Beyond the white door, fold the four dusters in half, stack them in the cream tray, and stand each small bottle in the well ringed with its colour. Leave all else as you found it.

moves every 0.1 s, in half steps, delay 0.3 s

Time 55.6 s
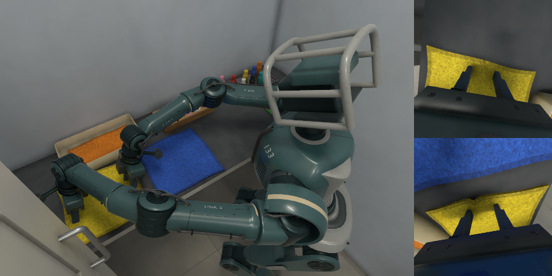C548 R427693370475595484556500417048e498636427 L388691343475596484444500583047e467633316

hold
R500508500501500498494 L499508497499500497494
hold
hold
hold
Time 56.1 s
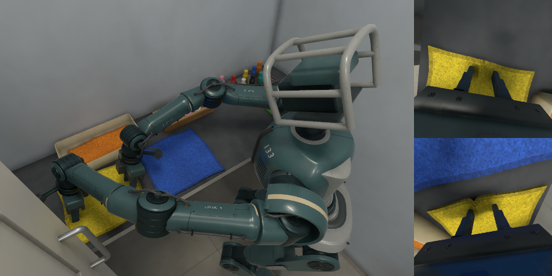C548 R427693370475595484556500417041e498636426 L388691343475595484444499583041e467633316

R500508500500500500493 L498508499500500500493
hold
hold
hold
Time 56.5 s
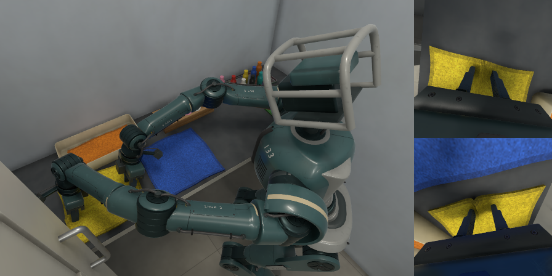C548 R427693370475596484555500417033e498636426 L388691343476596484444500583033e467633316

R500510500501498498493 L499510497498500499493
hold
R500508500 L500508500
hold
R500508500501500498493 L498510499501500498494
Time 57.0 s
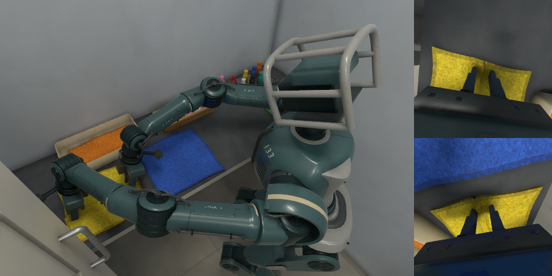C548 R427693370475595484556500417027e498636426 L388691343475596484444500583027e467633316

hold
L499508497
hold
R500510500500500500492 L499508497498500499491
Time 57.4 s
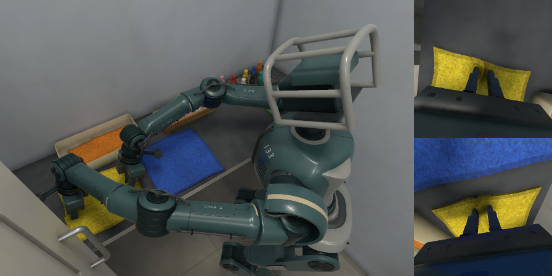C548 R427693370475596484556500417020e498636426 L388691343475596484444500583021e467633316

hold
R501508498
hold
R501510498499500497493 L498510499500500500493
R501508498499500497493 L498510499500500500493
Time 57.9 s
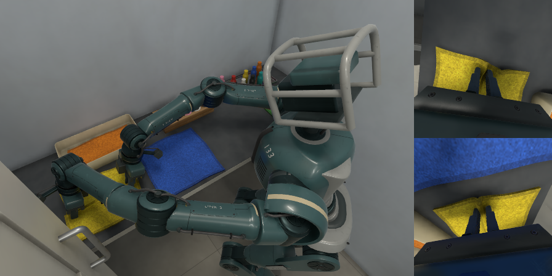C548 R427693370475595484556501417014e498636427 L388691343476596484444500583014e467633317

L499510497
hold
L499508497
hold
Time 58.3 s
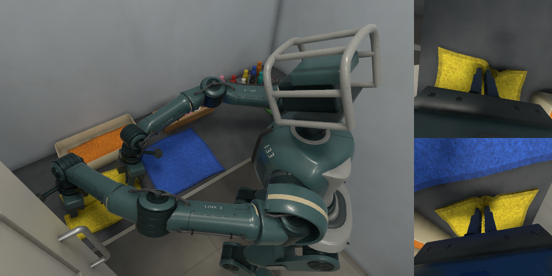C548 R427692370475595483556500417008e498636427 L388691343475595484444499583007e467633316

hold
hold
hold
L499510497
hold
hold
L499508497
hold
hold
hold
L499510497
hold
hold
L499508497
hold
hold
hold
L499510497
hold
hold
L499508497
hold
hold
hold
L499510497
hold
hold
L499508497
hold
hold
L499510497
hold
hold
hold
L499508497
hold
hold
hold
L499510497
hold
hold
L499508497
hold
hold
L499510497
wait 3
R500500500503500499500 L499502497
R500492500 L498492499501502498500
R497480501503502499500 L497480501503502499500
R498468504504502500500 L497466503504500502500
R497456505506500501500 L495456506504500502500
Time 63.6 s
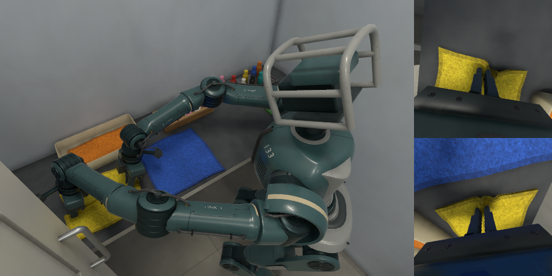C548 R427692370475595483556500417008e498636427 L388691343475596484444499583007e467633316

R497450507 L494452508504500502500
R495448511504500500500 L492448512504500502500
R492448512505500503500 L491448511505500503500
R492452512507498503500 L491452511507498503500
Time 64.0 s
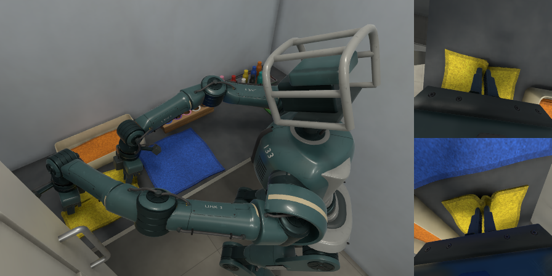C548 R427686370475596487556503417007e499633424 L388685344475596486444497583007e468631317

R491456514511496505500 L491456511508496506500
R490462517514492509500 L491460514511492509500
R487464523515492511500 L491462516514490513500
R484464526516490514500 L490464517516490514500
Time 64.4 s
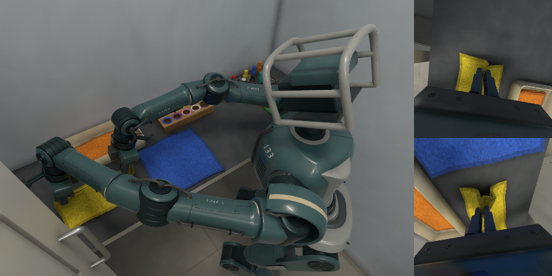C548 R425675373474596490556507417007e500628421 L386674346474596491444493583007e469628321

R482462529516490514500 L490462517516490512500
R480462533516490512500 L491464520516490512500
R479462536516490512500 L490462522516492514500
R479462536515490511500 L490462522514492513500
